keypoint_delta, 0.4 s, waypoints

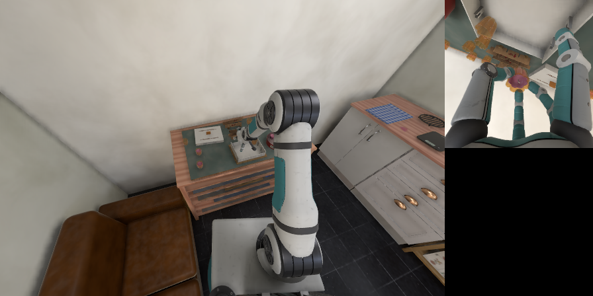R 135 732 706, -5 76 65, -93 -27 24, 37, tips 0 -26 146, 91 -30 144, 15 21 146, -16 22 147, -93 -30 143. Base. Camera 899, 0 77 64, 100 0 0

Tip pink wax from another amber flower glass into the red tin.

R585512520513447546538461535t500517491i498501501m493490494r509485492l504501502 B500500500
